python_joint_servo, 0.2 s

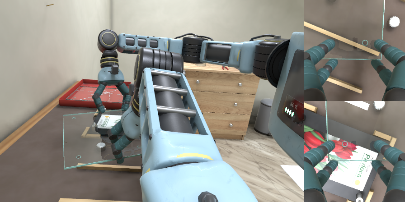R joints 84 58 -81 73 110 -95 -5, 510 -319 845, -15 39 -91, 93 36 0, 60, tips 18 -38 131, 19 38 131, -19 38 131, -19 -38 131. L joints 74 16 -75 104 -110 81 -74, 424 -92 844, 15 -37 -91, -93 -37 0, 60, tips 19 38 131, 19 -38 131, -19 -38 132, -19 38 131. Torso joints 559. Base. Camera 407 322 1118, -3 -94 -35, -100 1 7
right.servo_j([1.466, 1.010, -1.412, 1.274, 1.923, -1.659, -0.081])
right.gripper.move(0.060)
right.move_thumb(0.018, -0.038, 0.131)
right.move_index(0.019, 0.038, 0.131)
right.move_middle(-0.019, 0.038, 0.131)
right.move_ring(-0.019, -0.038, 0.131)
left.servo_j([1.289, 0.277, -1.301, 1.821, -1.916, 1.416, -1.292])
left.gripper.move(0.060)
left.move_thumb(0.019, 0.038, 0.131)
left.move_index(0.019, -0.038, 0.131)
left.move_middle(-0.019, -0.038, 0.132)
left.move_ring(-0.019, 0.038, 0.131)
torso.move(0.559)
base.move(0.000, 0.000, 0.000)

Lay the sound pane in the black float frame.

right.servo_j([1.507, 1.009, -1.472, 1.169, 1.939, -1.737, -0.301])
right.move_ring(-0.019, -0.039, 0.131)
left.servo_j([1.302, 0.089, -1.353, 1.786, -2.031, 1.436, -1.019])
left.move_middle(-0.019, -0.039, 0.132)
